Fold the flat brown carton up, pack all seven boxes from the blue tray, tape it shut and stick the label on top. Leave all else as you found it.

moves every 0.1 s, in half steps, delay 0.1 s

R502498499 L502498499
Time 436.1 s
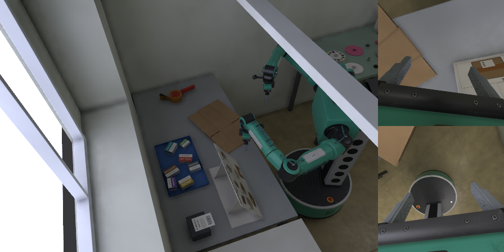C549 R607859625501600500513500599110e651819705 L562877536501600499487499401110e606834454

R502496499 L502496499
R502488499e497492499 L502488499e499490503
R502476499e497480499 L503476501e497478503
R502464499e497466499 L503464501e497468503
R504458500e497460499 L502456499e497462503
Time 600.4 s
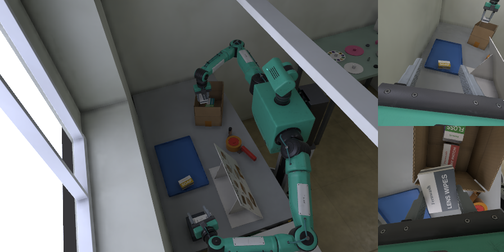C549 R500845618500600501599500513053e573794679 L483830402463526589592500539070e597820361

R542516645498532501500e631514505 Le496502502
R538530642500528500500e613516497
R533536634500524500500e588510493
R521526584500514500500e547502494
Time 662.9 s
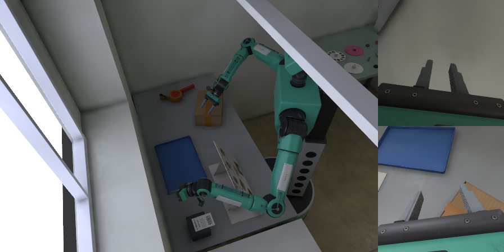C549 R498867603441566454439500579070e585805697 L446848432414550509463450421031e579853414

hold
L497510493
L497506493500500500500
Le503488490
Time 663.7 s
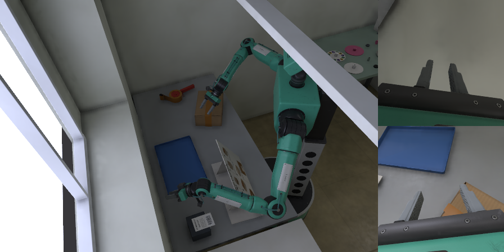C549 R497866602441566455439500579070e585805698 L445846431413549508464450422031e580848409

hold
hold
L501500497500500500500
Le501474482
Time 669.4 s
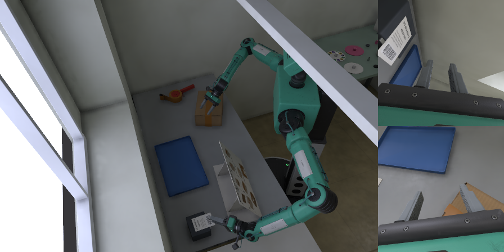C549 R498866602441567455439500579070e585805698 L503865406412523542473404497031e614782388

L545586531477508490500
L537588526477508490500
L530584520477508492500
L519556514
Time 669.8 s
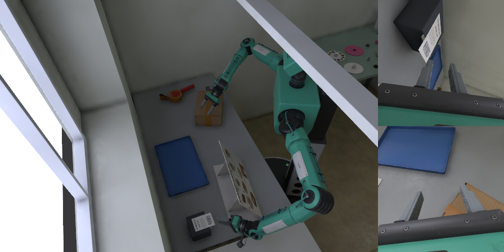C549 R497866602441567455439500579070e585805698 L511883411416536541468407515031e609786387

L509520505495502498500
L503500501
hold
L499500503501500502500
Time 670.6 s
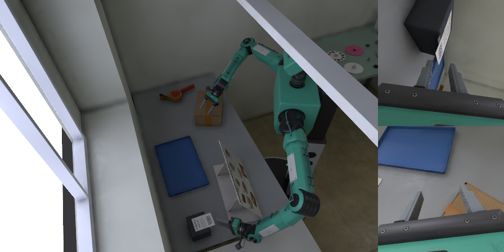C549 R497866602441567455439500579070e585805698 L507891414414520547483402510031e594795388

L461510522507500512500
L462500524502500506470
L476496516
hold
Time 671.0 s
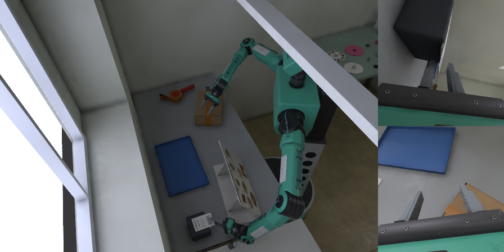C549 R497866602441567455439500579070e585805698 L499893417413513548488401507002e586800390

hold
hold
hold
hold
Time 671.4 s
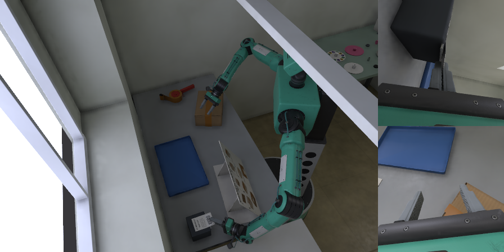C549 R497866602441567455439500579070e585805698 L499893417413512548489401505001e586800390

L513488495
L528476489495500498500
L536464483494500496500
L536456483494500496500
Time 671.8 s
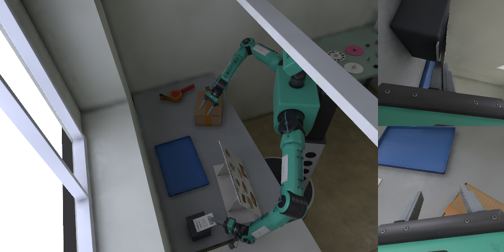C549 R497866602441567455439500579070e585805698 L503889415413515547487401507000e592796389

L535450486496500495500
L533446486498500494500
L533444486498500494500
L532446487496502495500
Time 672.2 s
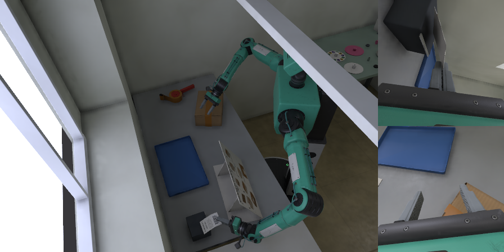C549 R497866602441567455439500579070e585805698 L510878412414519546483402509000e606788387

L522464491497502497500
hold
hold
hold
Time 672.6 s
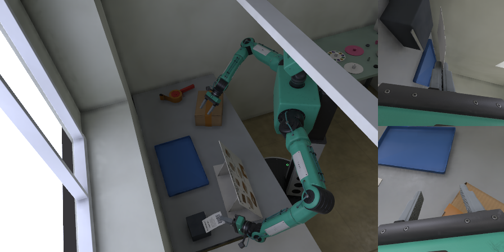C549 R497866602441567455439500579070e585805698 L512874410414521547482402511000e611784387

hold
hold
R503494503 L503492503
R503482501e500484500 L503480501e502486499
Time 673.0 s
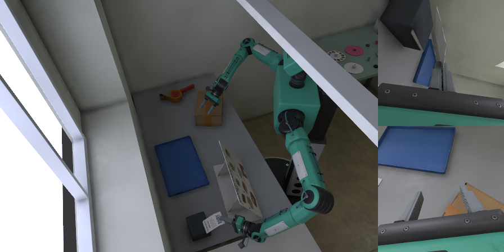C549 R497866602441567455439500579070e585805698 L512874410414521547482402511000e611784387

R503464501e497466499 L503462501e500468500
R503448501e498456501 L503448501e504458498
R503448501e500456500 L503450503e504456500
R501448502e497452499 L501446502e502454499
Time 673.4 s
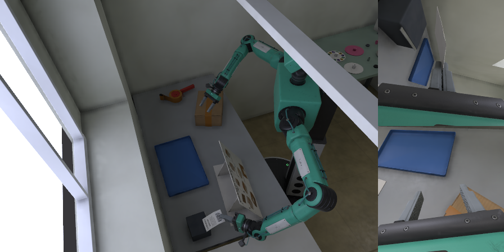C549 R497857602441567455439500579070e585797698 L512865410414521547482402511000e613776387

R501452502e497452499 L503452501e496454500
R501460502e497458499 L501458502e493458499
R503472501e497466499 L501470502e487468499
hold
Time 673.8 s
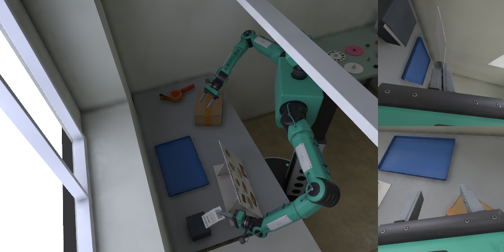C549 R497849602441567455439500579070e585788698 L512857410414521547482402511000e612767387

hold
L503498501
hold
hold
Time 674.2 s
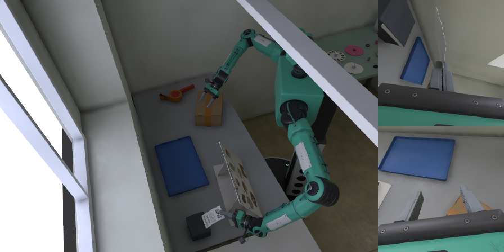C549 R497849602441567455439500579070e585787698 L512857410414521547482402511000e611767387

R506500510504496498500 L465480504504514500500
R509504518509494496500 L426464509509530501500
R509506522512492497500 L412458527510538503500
R511506521511492495500 L422458553509538501500
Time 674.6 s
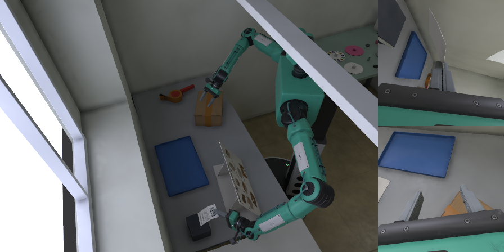C549 R499850604444570456436497577070e585785698 L500851413423518562484402509000e603770387

R513504521511492495500 L442458580509536501500
R515504522511490495496 L459458596507536501500
R513504523512490497500 L473464608507536501500
R513506523511490495500 L481472613507536501500
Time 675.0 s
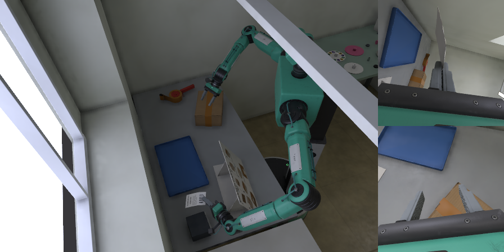C549 R501851609449575458431493572066e586781699 L490844431442513580487401507000e594776388

R513506521511492495500 L491478616507534501500
R510506520511492495494 L496480618505534502500
R512504519509490496500 L502482618503534503500
R513504521509490496500e500482500 L504484617503534501500e441520515
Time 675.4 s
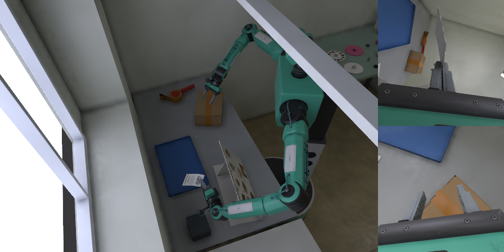C549 R503853612454580461426490567060e587778699 L489840455463509593489401506000e585781390

R513504523511490495500 L509488617503532501500
R511504521511490495495 L511488617503532501500
R513506521509490494500 L512494616503532501500
R513506521509490494500 L512494616501532502500
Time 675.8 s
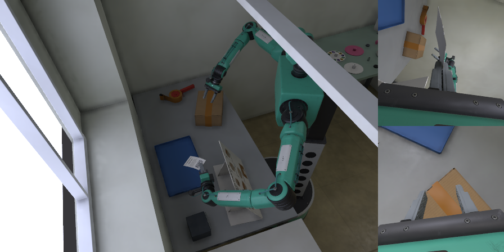C549 R505854617459584464421488561055e588775700 L490838479486507599491401506000e573785395

R513506521509490494500 L517496616499530503500
R513504521511490495494 L518498614499530503500e426522541
R513504521511490495500 L517500612499530503500e427516543
R513504521509490496500 L518502614499528503500
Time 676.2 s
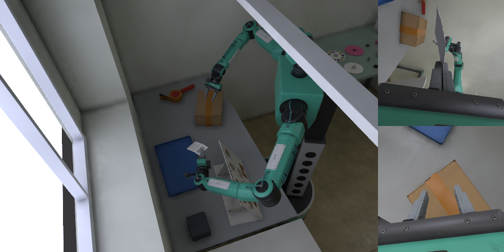C549 R507855621465588467417487554049e588773700 L494838503508507599495400508000e559789403

R511506521509490494500 L520504613499528503500
R511504521509490494495 L522504612499528503500
R512504519509490494500 L522508612497526503500e424518568
R513504521509490494500 L521510610495524504500e424514574
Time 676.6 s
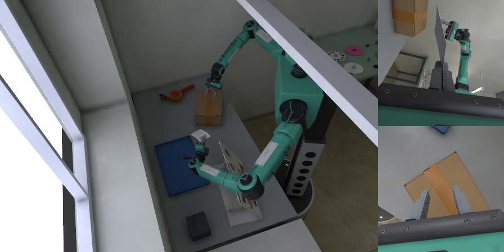C549 R509857625471591470413487547044e589773700 L498840526527509596498400510000e544794415

R512504519509490494500 L521510610495524504500e426514579
R513504521509490494496 L521512610495524504500e431516584
R512504519509490494500 L523516609495524504500e434516592
R513504521509488494500 L525516609495524504500e438514597
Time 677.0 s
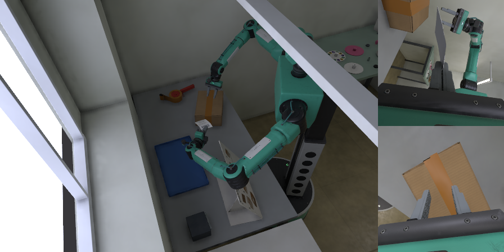C549 R511858629477594474409489540040e589772701 L502843549543513589503401513000e530797431

R512504519509488494500 L524518607496522506500e442512601
R512504519509490494496 L522518608496520506500e448514605
R512504519507490495500 L523520605494520507500
R514504518506488493500e497494499 L525524604494520507500
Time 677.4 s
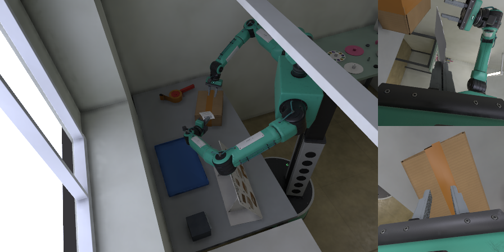C549 R513859633483596477406490532036e590771701 L507847572556517581509402515000e520799453

R512502519506488493500e491494495 L523524605494520507500
R510502520509488494500e489494494 L523526605493518505500
R512504519509490494500 L523528605493516505500
R513504516508490493500 L524532602494516507500
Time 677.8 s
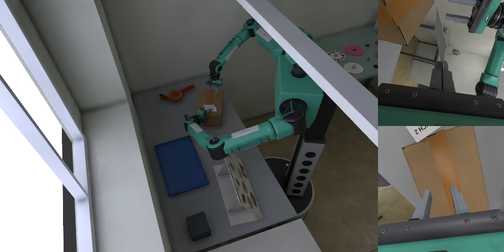C549 R515860638489598481403494523036e589770701 L512853594566523571515403517000e515802478

R513504516506488493500 L526532602496516506500
R511502517506488493500 L525532600496516506500
R512502519506490493500 L524536601495514509500
R511502517506490493500 L523534594495512509500
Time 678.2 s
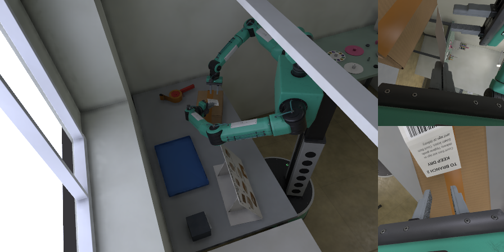C549 R518861642496599484401498515036e589770701 L517860616573528562522404518000e517807505

R508500510505492496500 L517520558498508505500
L508504520
hold
hold
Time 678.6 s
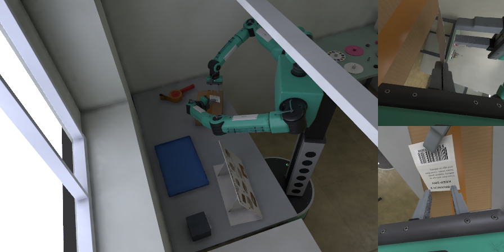C549 R519862643498599486401500512036e589770700 L519863623575531559524405518000e521808516

hold
hold
R500500500 L503500497
hold
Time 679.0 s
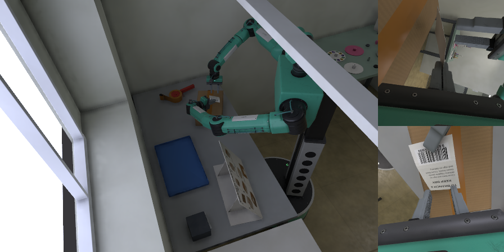C549 R519862643498599486401500512036e589770700 L519863623575531559525405519000e521808516

hold
hold
R501498497
hold
R503508497 L504508498498500501500
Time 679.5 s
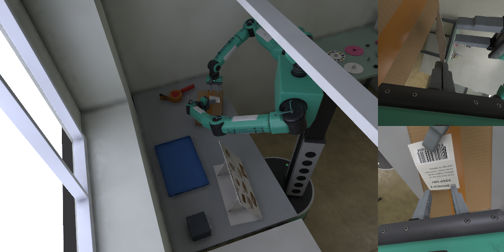C549 R518862643498599486401500512036e589770700 L519863623575531559525405519000e521808515

R502526495 L504528498497500503500
R503542492 L503544497495500504500
R503548492 L502550495494500507500
R503548492e478518487 L501548493493500509500
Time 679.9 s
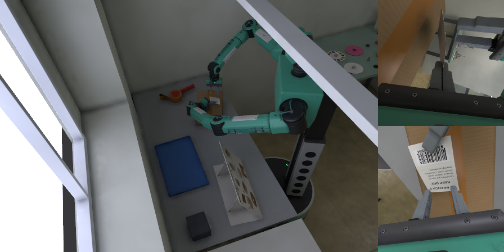C549 R518868642498599486401500512036e587773699 L519870623574534558526406521000e523812518

R503546492e478516487 L502548488492500512500e506506515
R501540493 L501536487491500510500
R501534493 L501516491496500506500
R502530495
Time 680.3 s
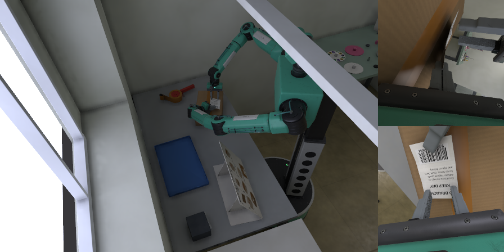C549 R518878641498599486401500512036e583776698 L519879621571542556533409526000e523812519

R500528496
R500522496
R503516497
hold
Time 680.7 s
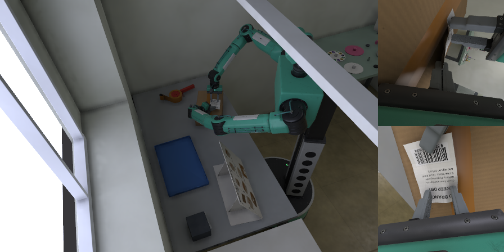C549 R518882641497599486401499512036e582778697 L519878621571542556533409526000e523812520

hold
R504508498 L502498499
R504504498 L502494499501500502514
hold
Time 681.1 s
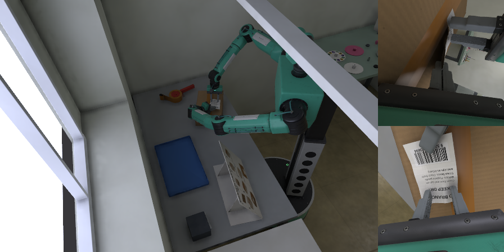C549 R518882641497599487401499512036e582778697 L519879621571542556533409526000e523812519

hold
L503496497
L501494493
R503496497 L490490485
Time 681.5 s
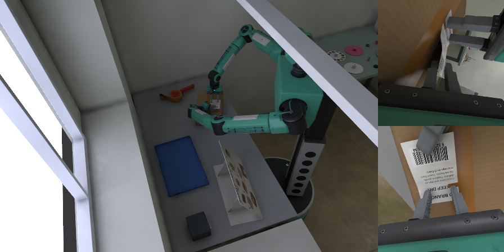C549 R518883641498599486401500512036e582778697 L519878622571542556533409526014e523812518

L478488477
L471486471
R502496495 L472484473
R502490488 L478482479
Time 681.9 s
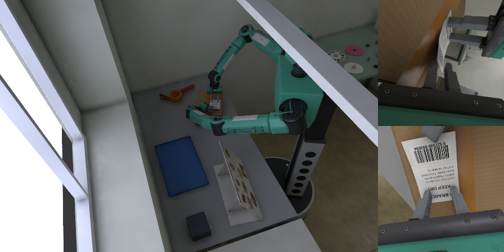C549 R518882641498599486401500512036e582778697 L514876617571542556533409526014e521810516

R501484480 L488480486500500500506
R498486468 L493480488
R498494462e471498482 L493480488
R498506464e471500482 L491480489
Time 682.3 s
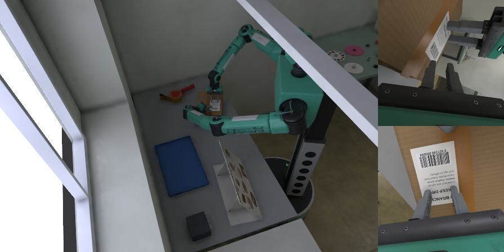C549 R518880636498599486401500512036e579778695 L511873615571542556533409526020e520808514

R499512472 L491480489500500500507
R500510485 L494480490
R501500493 L494480490
R502490488 L491480489
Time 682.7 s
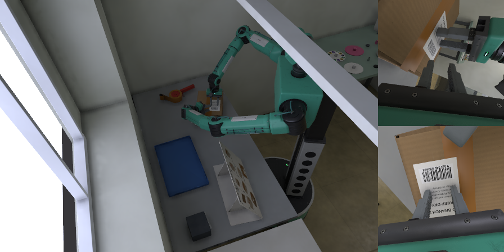C549 R517882632498599486401500512036e576778693 L508869613571542556533409526027e518806512

R500484478 L491480489500500500506
R497486467 L491480489
R499494460 L493480488
R500506463 L493480488
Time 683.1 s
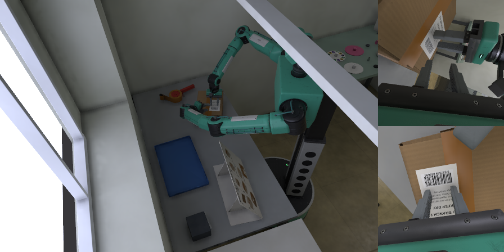C549 R517880627498599486401500512036e573778691 L506865611571542556533409526033e517803510

R499512472 L493480488500500500507
R501510487 L491480489
L492480490
R501498497
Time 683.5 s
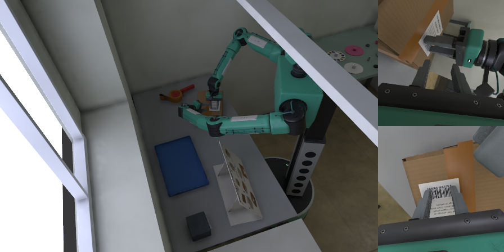C549 R516882623498599486401500512036e571779689 L504862609571542556533409526040e516801508

hold
L503498497
hold
hold
hold
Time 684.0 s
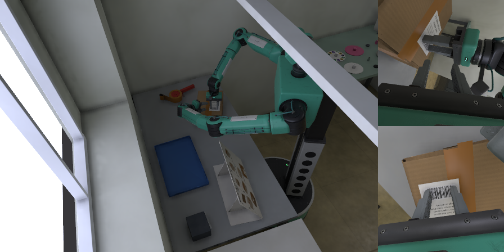C549 R516882623498599486401500512036e571779689 L503861609571542556533409526040e516801508

L503498497
R503496497
L502498495
hold
R501498497
hold
R508474503500502500506 L509490496500500500517
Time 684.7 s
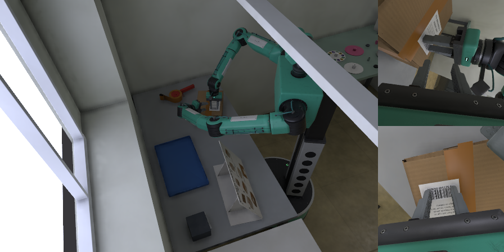C549 R516882623498599486401500512036e571779689 L503861609571542556533409526040e516801508

R517432515e527464524 L518478497
R531404533501500502522 L524470495501500502522
R550404549 L527466493
R564412562500500500524 L528466495500500500518
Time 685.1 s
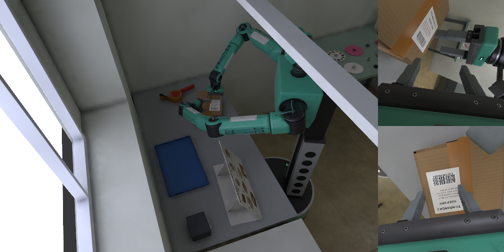C549 R522866629497599486401499512064e582771697 L507856608571543556534410526075e514797503

R568416567e604470549 L526468496e492476486
R569418569501500497525 L524468497500500500517
R568418567 L526468494
R553436552 L519472494
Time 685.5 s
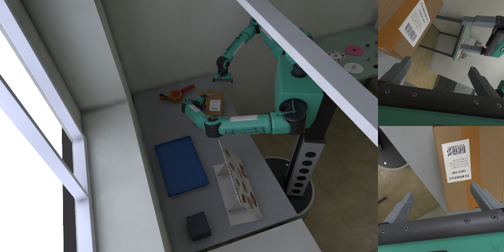C549 R536849643498599486401499512110e606766707 L512850608571543556534410526110e512791498

R529466525 L511486495
hold
hold
R499500498500500500500
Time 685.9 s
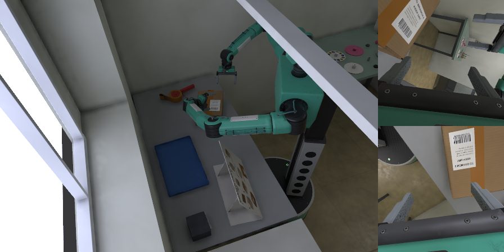C549 R539845647498599486401500512110e612767708 L513848608571543556533410526110e512790497

hold
L506496498
L506496498
hold
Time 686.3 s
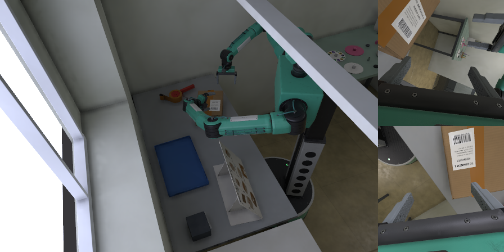C549 R540845647498599486401500512110e613767708 L514848608571543556534410526110e512790497

hold
hold
hold
R474536489500500500474
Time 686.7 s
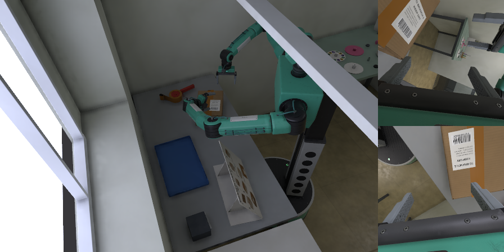C549 R539845647498599486401500512110e613767708 L513848608571543556533410526110e512790497

R444574479500500500460e410504476
R429594473500500500460
R427590475500500500460
R442588478500500500474
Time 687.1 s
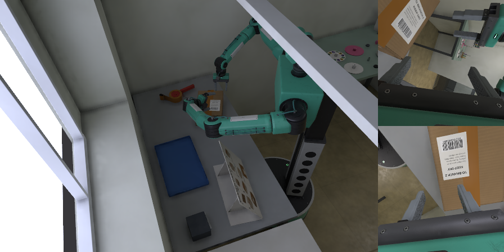C549 R526862643499599486401500512041e595769703 L513848608571542556533409526110e512790497

R453582480e426532465
R470572484e444528473
R483560490
R493548494
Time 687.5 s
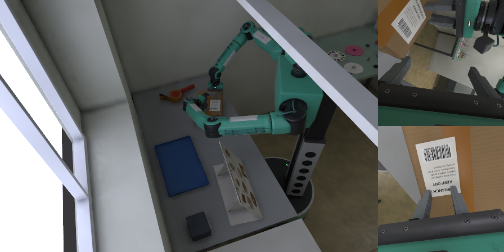C549 R519878640499599486401501512036e583776697 L514848608571543556533410526110e512790497

R498538496
R499520498
hold
hold
